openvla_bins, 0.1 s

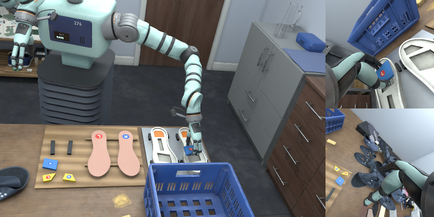R -442 -156 1043, -16 80 58, -10 57 -81, 81, tips 13 -10 103, 18 89 104, 3 90 105. L 115 165 1324, -16 80 58, -39 -59 71, 41, tips 13 -12 104, 17 -65 105, 3 -66 105. Base. Camera 961, 16 -80 -58

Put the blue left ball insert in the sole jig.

128 128 128 128 128 128 255 128 128 128 128 128 128 128 128 128 133 133 134 128 128 128 85 128 128 128 128 128 128 128 128 128 128 128 128
